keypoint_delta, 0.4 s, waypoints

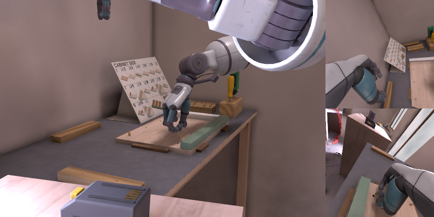R 49 348 1218, 0 100 0, -66 0 -75, 0, tips 24 46 133, 28 67 136, 9 54 81. L -201 -54 1299, 0 100 -1, 19 0 -98, 46, tips 21 -25 153, 29 -91 154, 6 -92 155. Base. Camera 1259, 0 21 98, 100 0 0

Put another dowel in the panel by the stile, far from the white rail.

R500518500499500500499500500t501504498i500497498m500500500 L500500500501500496500500505t501500500 B500500500
